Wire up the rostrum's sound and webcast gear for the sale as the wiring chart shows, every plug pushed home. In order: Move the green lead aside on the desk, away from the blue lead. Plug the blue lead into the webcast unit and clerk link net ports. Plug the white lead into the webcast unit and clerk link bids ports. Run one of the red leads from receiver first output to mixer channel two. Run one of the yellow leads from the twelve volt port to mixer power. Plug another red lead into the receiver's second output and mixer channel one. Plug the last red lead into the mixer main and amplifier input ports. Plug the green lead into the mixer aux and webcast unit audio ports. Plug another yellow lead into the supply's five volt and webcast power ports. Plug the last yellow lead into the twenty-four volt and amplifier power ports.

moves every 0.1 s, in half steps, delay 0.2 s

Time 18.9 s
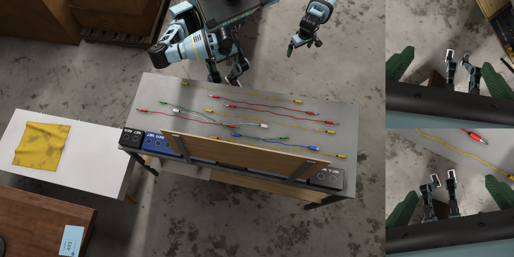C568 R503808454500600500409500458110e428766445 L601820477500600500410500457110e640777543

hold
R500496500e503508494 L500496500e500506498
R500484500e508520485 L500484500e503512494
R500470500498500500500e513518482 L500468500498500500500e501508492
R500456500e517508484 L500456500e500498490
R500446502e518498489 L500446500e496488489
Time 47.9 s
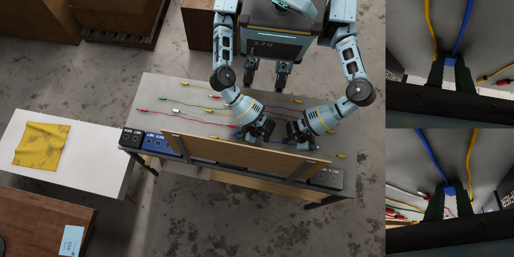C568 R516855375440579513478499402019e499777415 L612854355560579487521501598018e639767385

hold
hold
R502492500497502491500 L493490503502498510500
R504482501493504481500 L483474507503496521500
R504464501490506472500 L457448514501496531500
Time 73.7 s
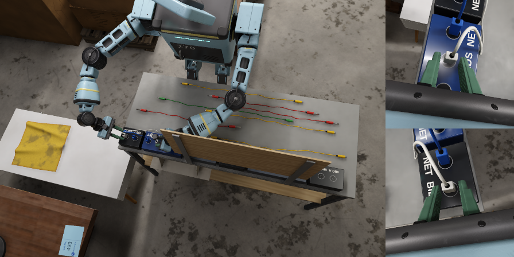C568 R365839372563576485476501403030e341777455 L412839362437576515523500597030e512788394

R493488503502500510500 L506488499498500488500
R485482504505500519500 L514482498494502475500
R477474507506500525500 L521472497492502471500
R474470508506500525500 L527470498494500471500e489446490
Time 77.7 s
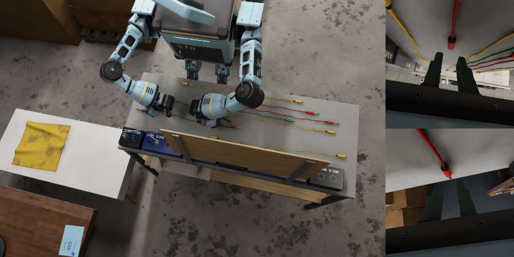C568 R387847415425564518476500403024e369766427 L508847387575564486519500598024e527764387

R496522501 L506524499500488500500
R498514500 L500514500500492500500
R500510500 L500510500
L500504500500500500500
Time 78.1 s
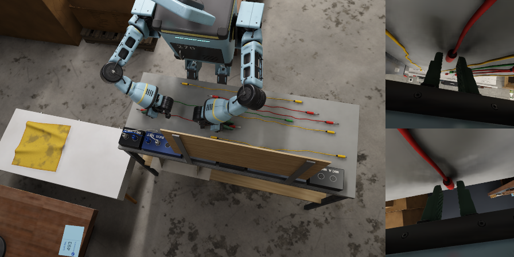C568 R385854416426564519476500403024e368770428 L511854386576564494509500600024e529769388

hold
hold
R500500500500498500476 L500502500500500500476
hold
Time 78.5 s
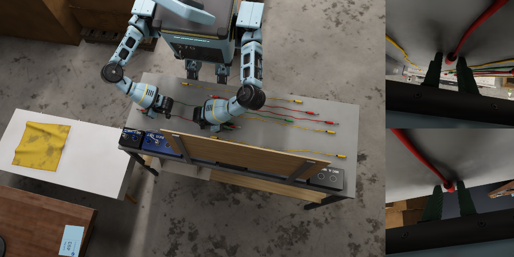C568 R384855416426565518476500403024e369771428 L511854386576564494508500600024e529770388

R500500500500500500500
hold
hold
hold
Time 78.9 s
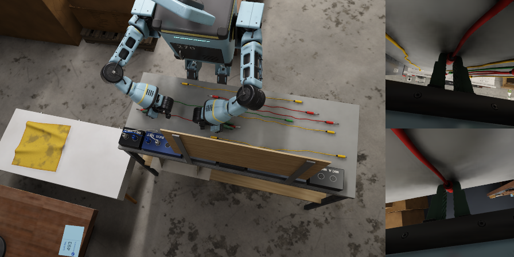C568 R384855416426565518477500403012e369771428 L511854386577564494508500600013e529770388

R504490499493504493500 L497496504498496510500
R511476496486510486500 L495488503493492519500
R522456487481514481500e472460514 L492472499490488527500
R535446481479516477500e476454514 L490462497489486531500e552454502
R547442473478518474500 L489456494487484532500
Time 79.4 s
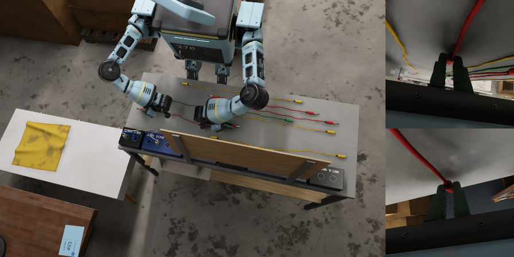C568 R386851416431571517472495404012e366769429 L510853386571571495504504600012e532769387

R552448467476520474500 L487454490487484532500
R554456464476518474500 L488458486487484532500
R557458460476518474500 L491458480487484532500
R559462456476518472500 L493460477487484532500
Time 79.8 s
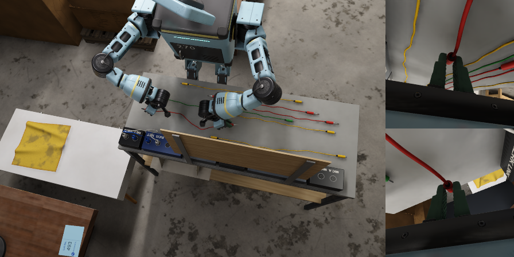C568 R396840409447584511458485411012e362761432 L508843385552585494491512599012e545759388

R560464454476518472500 L494462475487484532500
R560468454476518474500e502486498 L492464472487484532500
R560470454476518474500e507488495 L493464469489486533500
R562472455476516474500e507494495 L495466467489486533500
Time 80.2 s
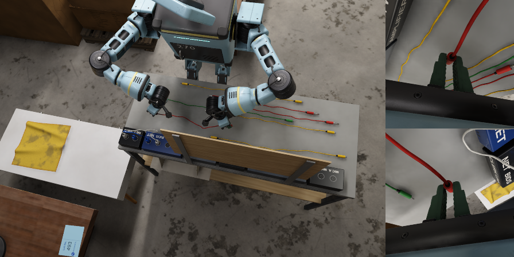C568 R409831400466594500443480420012e361758433 L506835380531595490476518595012e559754392

R562474453476516474500e509498495 L495468465487484532500
R562476451476518474500 L495470465487484532500
R562478451476518474500 L498472463487484534500
R562478451476518474500 L498474461487484534500
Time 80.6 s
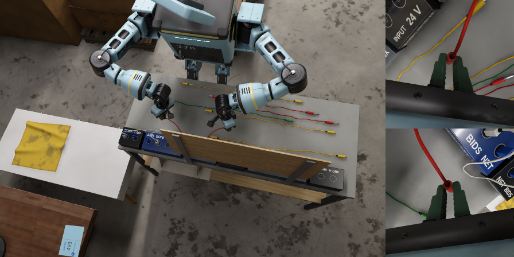C568 R422825390483598486430478432012e363756431 L505828373509598484461518590012e571753398

R562478451476518474500 L498474459487484532500
R562480451474518474500 L498474459487484532500
R562480449474516474500e518508489 L500478460487486532500e538508530
R562480449476516472500e522510487 L500478458485486532500
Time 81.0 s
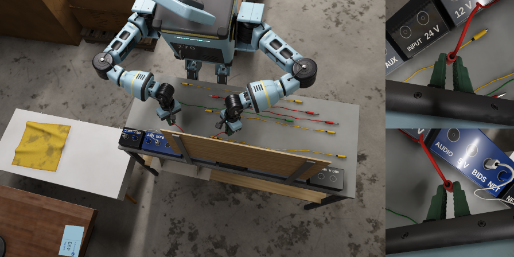C568 R435821379499595470417482447012e366758429 L504822364487596475446515583012e582754404

R562480451476518472500e522514487 L500478460487484532500
R555486456474518474500 L500480464487484534500
R546488463476516474500 L499484469487484532500
R532490475479514477500 L499490478488488528500
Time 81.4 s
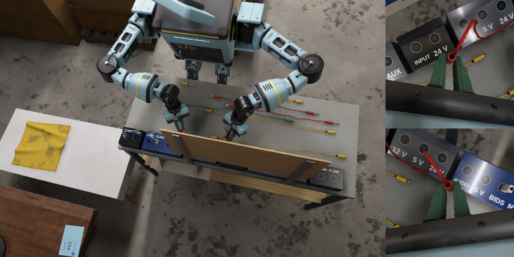C568 R448816368512587452408491461012e371760426 L504817356468587463435508575012e589756410

R519494485484512483500 L500494488491490521500
R509498493489508490500 L499498496496494514500
R502500498 L498498498
hold
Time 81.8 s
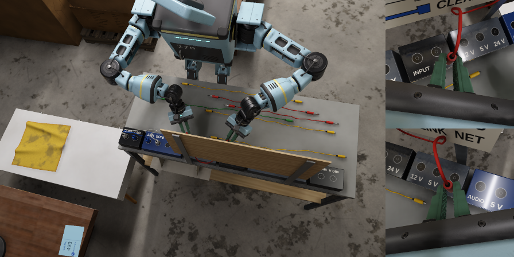C568 R454815363518578440405499470012e373765425 L504816352457578454428501570012e594760415

L500500500
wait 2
B500501500
B499503500
B499505500
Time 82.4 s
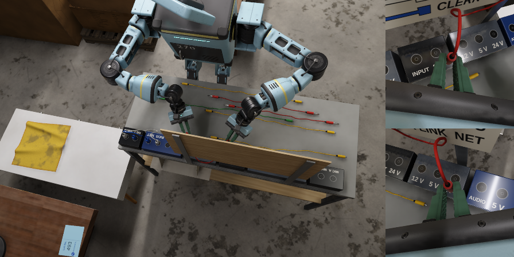C568 R454815363518576438404500471012e372766425 L504815351455576454428499569012e595761415

B499508500
B498511500
B497514499
B497516499
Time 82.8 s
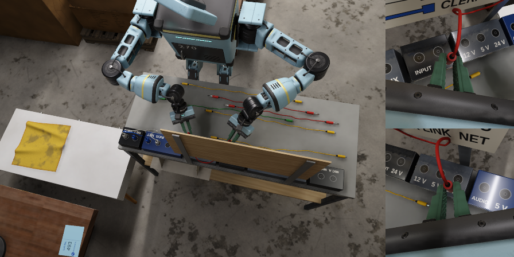C568 R457815363518576438404500471012e374766425 L506815351455577454428499569012e597761415

B497518500
B496521500
B495524499
B495526499
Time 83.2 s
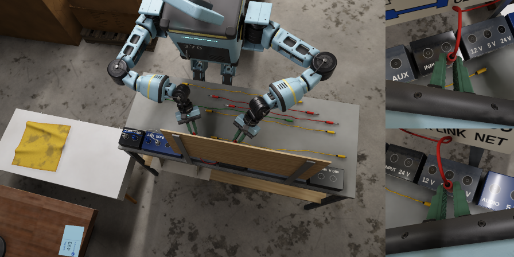C568 R464815363518576438404500472012e381766425 L514815351455577454428499569012e603761415

B495528499
B495530499
B494531499
B493533499
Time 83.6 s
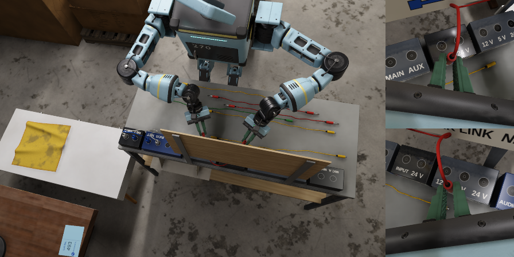C568 R475815362518576438404500472012e392766425 L525815350455577454428499569012e614761414

B493535499
B493536499
B493537499
B493538499
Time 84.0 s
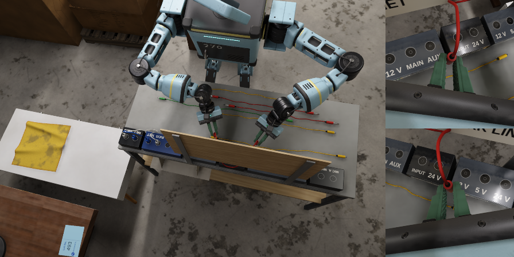C568 R490815362518576438404500472012e406766424 L539815350455576454428499569012e628761413

B493539499
B493540499
B492541499
B492541499
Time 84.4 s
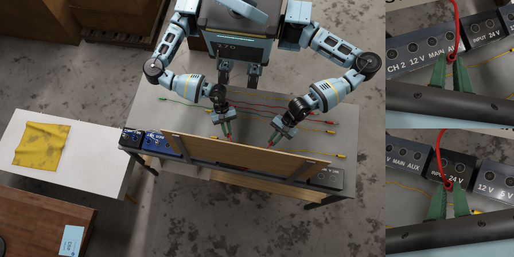C568 R506815360518576438404500472012e423766424 L555815348455577454428499570012e645761412

B492541499
B492540499
B493540499
B493539499
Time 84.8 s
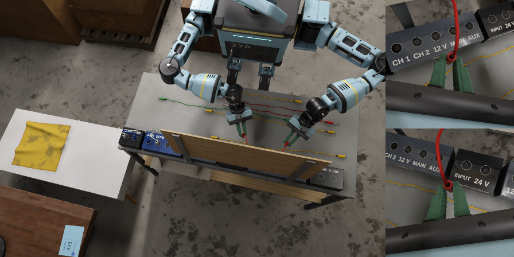C568 R524815360518576438404500473012e440766423 L573815347455576454428499570012e662761410

B493539499
B493538499
B493537499
B493536499
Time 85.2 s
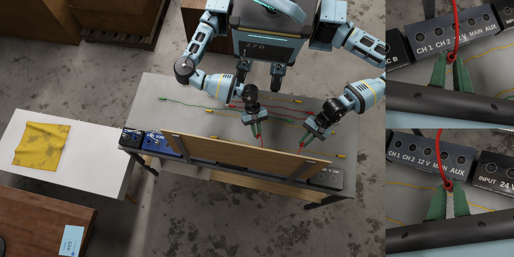C568 R540815358517576438404500473012e457766422 L590815346454577455429499570012e679761409

B493534499
B494532499
B494531499
B494529499
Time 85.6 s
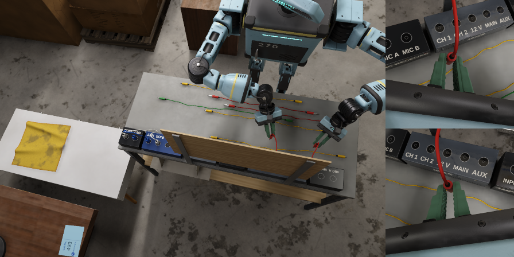C568 R555815358517576438404500473012e473766421 L605815345454576455429499570012e695761407

B495527499
B496525500
B496523500
B496520499
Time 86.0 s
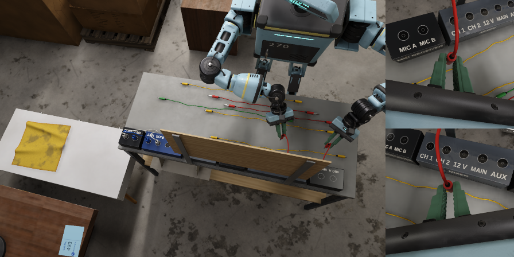C568 R567815357517576438404500474012e485766421 L617815344454576455429499571012e707761406

B496518499
B497515500
B498512500
B498510500
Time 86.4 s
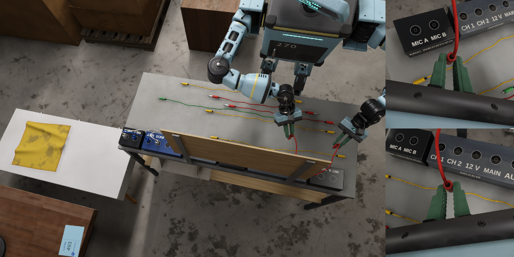C568 R576815356517576438404500474012e494766420 L625815344454576455429499571012e716761405

B499507500
B499504500
hold
hold
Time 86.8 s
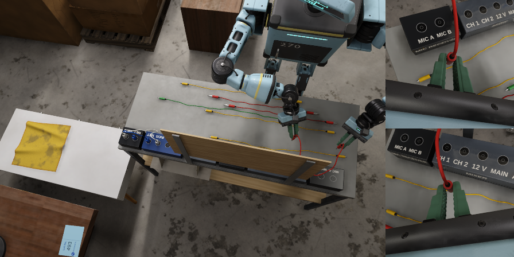C568 R580815356517576438404500474012e499766420 L629815343454576455429499571012e721761405

hold
hold
hold
R500500486 L500500486
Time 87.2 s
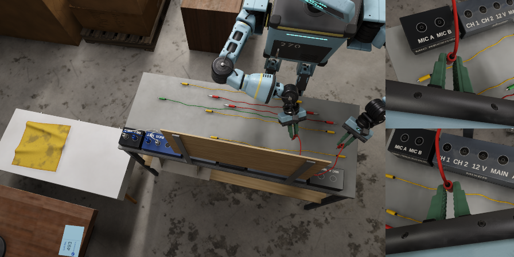C568 R579815356517576438404500474012e499766420 L629815343454577455429499571012e721761405

R497500467 L499500467
R496504437500498500500 L495504439500498500500
R494510410 L495512414
R491524399498498498500e539512484 L494524404498498500500
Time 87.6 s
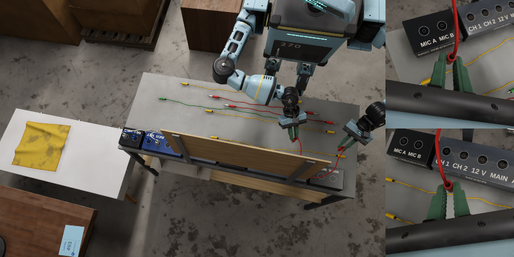C568 R579815351517577438404500473012e500766420 L629815339454577455429499571012e720761404

R490536405498498498500 L494536408498496502500
R491542424498498500500 L493544428
R492544444498498500500 L494544446498498500500e462516472
R495536465 L495534465
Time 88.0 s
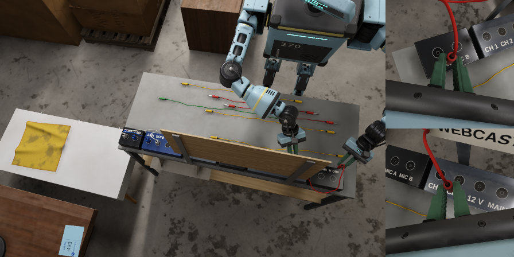C568 R577821331518576438404500472012e508769416 L627821319455576454428499569012e711762396

R495524481 L497522481
R499510492 L499510494
R500504498
hold
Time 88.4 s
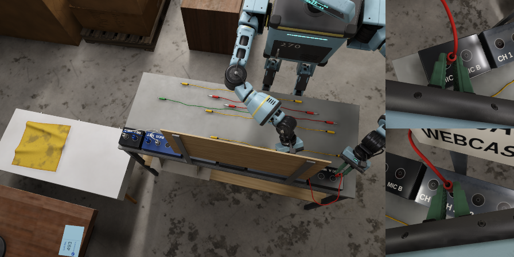C568 R576827324519576438404500471012e513774415 L626828313455576453427500569012e704766391

hold
hold
hold
L498500500
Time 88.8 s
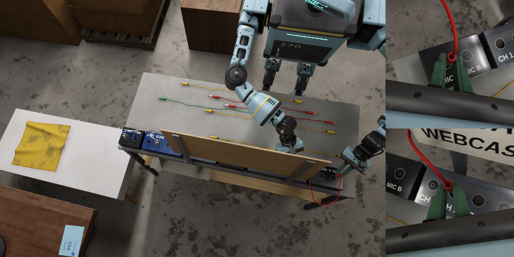C568 R576828324519576438404500471012e514774415 L626828313455576453427500569012e704766391

hold
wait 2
R498504500 L500506498
R496510501 L501512496500500498500
R496514501 L501514496
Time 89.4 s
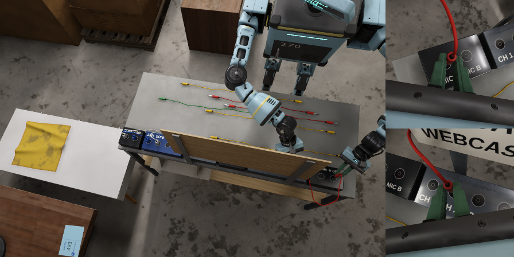C568 R576828324519576438404500471012e514774415 L626828313455576453427500569012e704766391

R498512500 L500512498
R498510500 L500510500
R500512500 L500510500
R500512500 L500512500
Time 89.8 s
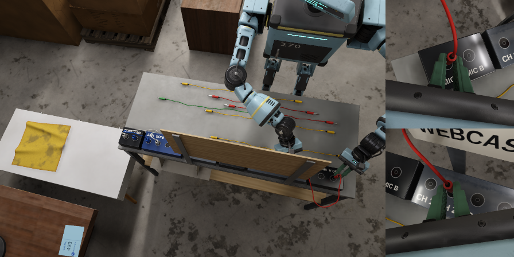C568 R575830324519576438404500471012e513776415 L626831312456576453427501569012e703767391

R500512500 L500512502
R500508500 L500508502
hold
hold
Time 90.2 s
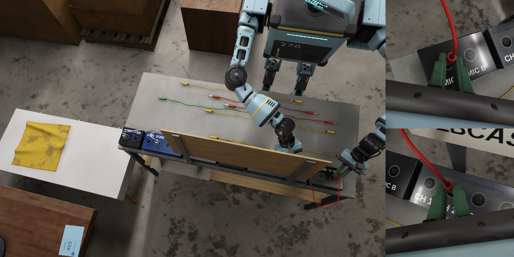C568 R575832324519576437404500471012e514777415 L626833312456576452427501569012e703768390

hold
R500510500 L500512502
R500522500 L500524502
R500530500 L500532500
R500536500e506512501 L502538500
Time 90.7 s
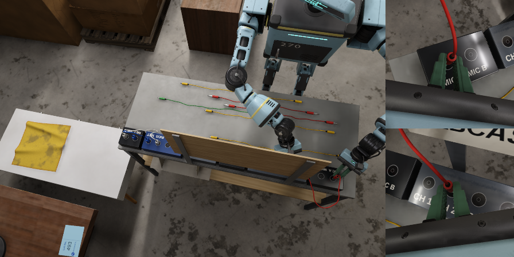C568 R575833324519576438404500471012e514778415 L626834312456576452427501569013e703769390

R500538500 L502538502
R500544500 L502546502
R500540500 L500538500
L502526502
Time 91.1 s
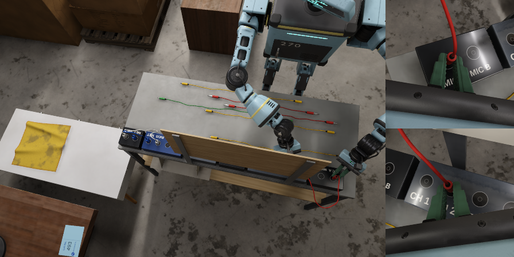C568 R575837324519574436404500471012e515780416 L626838312455575451427501569012e702771390

R500514500 L502516502e495496495
R500504500 L502506502
R498498500 L500500502
R498494500 L500496502
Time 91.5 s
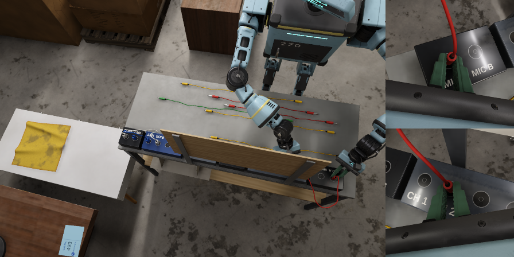C568 R575839324519574436404500471012e515781416 L626839312455575451427501569012e702771390

hold
hold
R500496500500500500514 L500498502500500500514
R500500500 L500500500
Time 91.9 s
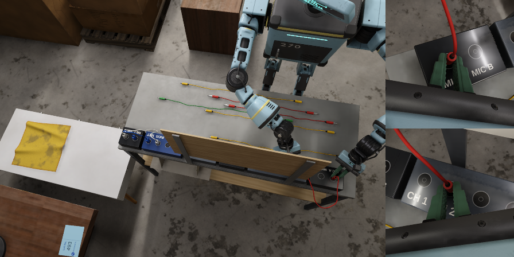C568 R575839324519576438404500471012e515780415 L626839312456576452427501569012e702771390

hold
R500506502 L500502500
R500500502 L502500502
R497496506 L504496503
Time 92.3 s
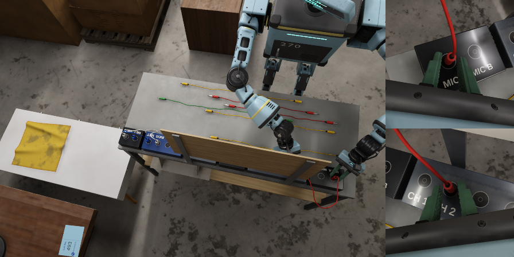C568 R575838324519576438404500471026e515780416 L626839312456576452427501569026e701771390

R496490512 L505494505
R491484519500498502500 L505490507
R473474534505494507500 L510484514503506492500
R452468549512490514500e445458514 L515478521507512483500
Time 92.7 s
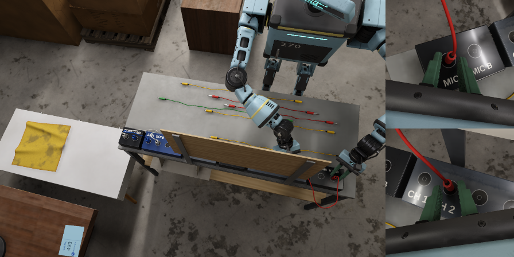C568 R575837325519576438404500471026e514780416 L626838313456576452427501569026e702770390

R439472553519484519500e447450514 L516476525508516475500
R431482552523480524500e453456515 L518480527509518469500
R426490549525480524500e459464516 L518484529511520467500
R424492545524478526518 L516482529511522467518
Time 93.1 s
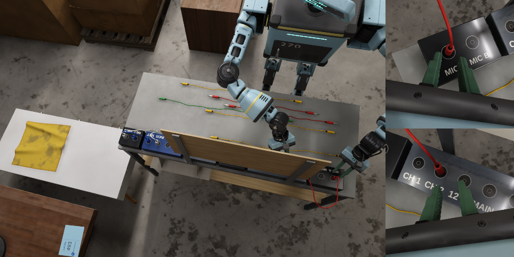C568 R566831334516582445407494464026e504772419 L629833316461582458433506574026e704766391

R423496543524478526500 L516486531511522467500
R421500543526478526500 L515492535511522467500
R419500540524480526500 L515496537509520467500
R421502539524480526500e480478511 L513498536509520467500e475474490
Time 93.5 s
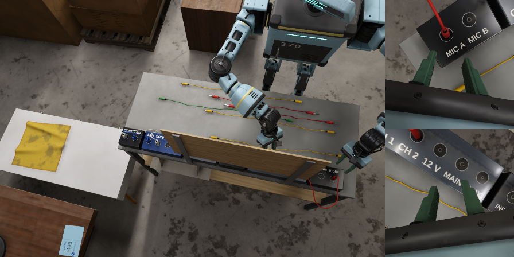C568 R552829343509591459414486450037e495765422 L633830322474591468446514583043e702760390

R421506539524480526500e484480510 L511504536511520467500
R420506536524480526500e486484510 L511506536511520467500
R420508534525480524500e486490510 L509512536511520467500
R420508534524478526500e489490508 L507514533511522467500
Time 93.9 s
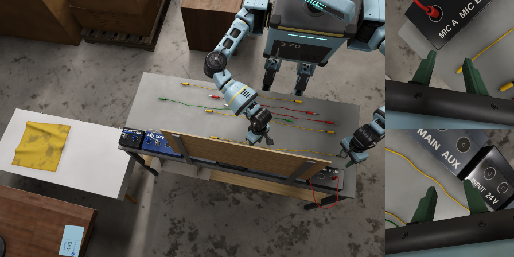C568 R534829353494597478428481433044e491761425 L636829330496597478465519592044e698755388

R420512536524480526500e489494508 L508522529511520467500
R420512534522480526500e491494509 L506524527509520467500
R422516533522480526500 L507530523509520467500
R424520533522480526500 L505532519511520467500
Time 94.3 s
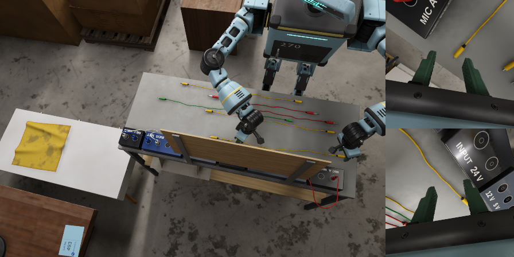C568 R516831361478597494443482420044e488759427 L638832338517597485484518597044e691754385

R426532533524480526500 L504536515511520467500
R431536530524480526500 L502536510511522467500
R448542522523478524500 L501532504511522469500
R463542515521480523500 L502528502511520469500
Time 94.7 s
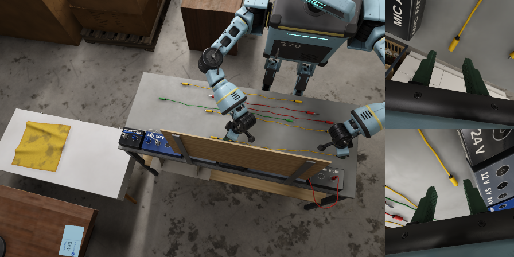C568 R500836368460592506459488410044e486760429 L639839342538592487503512599044e680755381

R480534509519482521500 L500518500508518473500
R493522503515486519500e532510479 L500512500505514479500
R500510500508492511500 L500504500502508488500e484512498
hold
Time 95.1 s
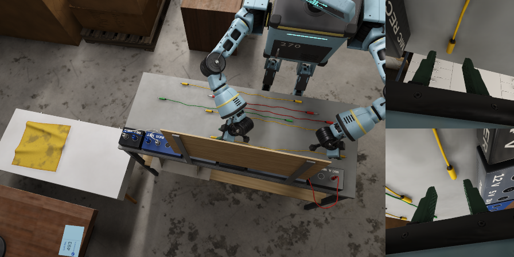C568 R491844372444582513474498404044e490765426 L639845342556582487520502598044e668760379

hold
hold
R490506498500500500479 L509506497500498500479
R478514499 L521514495500496500500
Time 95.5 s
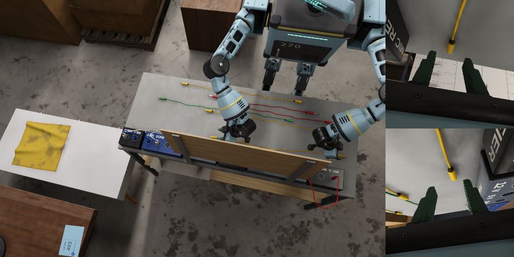C568 R491845372440578514477500403044e492765424 L639845343560579486523500597044e666762379

R472528498500498498500 L525528494500494500500
R474538498498496498500 L523538495500494500500e510532502
R482536499 L514536498500494500500e508536501
R492524499500498500500 L506524499500496500500e506528501
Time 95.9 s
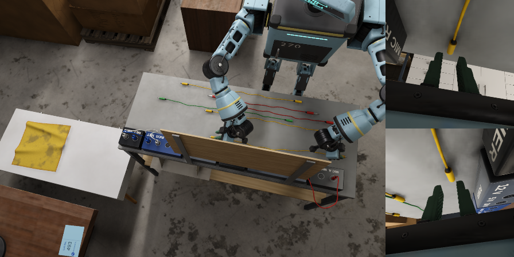C568 R487848372440579514478500402023e491767425 L643848342560579487521500598024e667764379

R500516500 L502514498500498500500e502518502
R500510500 L502510500e500510502
L500506500
hold
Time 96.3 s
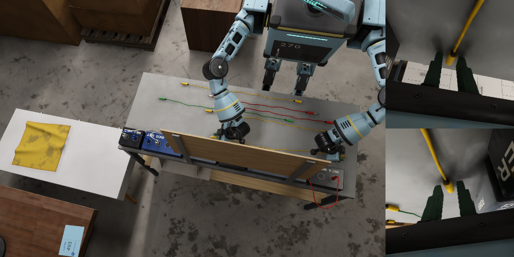C568 R485854372440579513480500402023e491771425 L645854341561579489517500598023e668770379

hold
hold
R500500498500500500477 L500504502502500500477
hold
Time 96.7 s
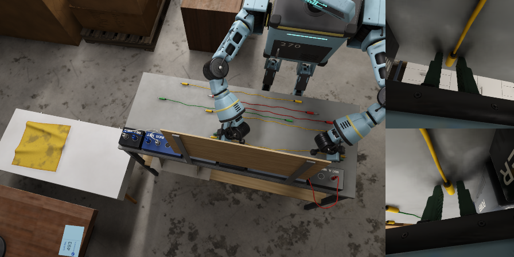C568 R485855372440579512480500402023e492771425 L645854341561579489517500598023e668770379

L500504502
hold
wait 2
R504494503493504493500 L497494506498496510500
R505486505488508486500 L493482507495490517500
